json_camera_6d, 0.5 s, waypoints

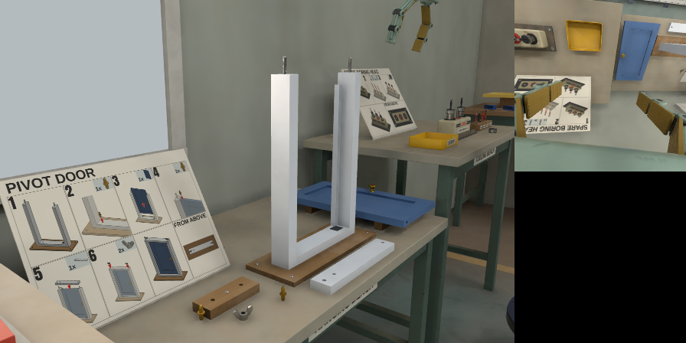R 502 -424 1531, -25 92 31, -70 5 -71, 176. Base. Camera 455, -1 -97 -23
{"arm": {"position": [0.502, -0.424, 1.531], "rotation": [0.667, 0.391, -0.634, -0.703, 0.049, -0.709], "gripper": 0.176}, "base": [0.000, 0.000, 0.000]}

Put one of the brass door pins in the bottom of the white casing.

{"arm": {"position": [0.501, -0.424, 1.531], "rotation": [0.666, 0.392, -0.635, -0.705, 0.050, -0.708], "gripper": 0.176}, "base": [-0.001, 0.097, -0.002]}
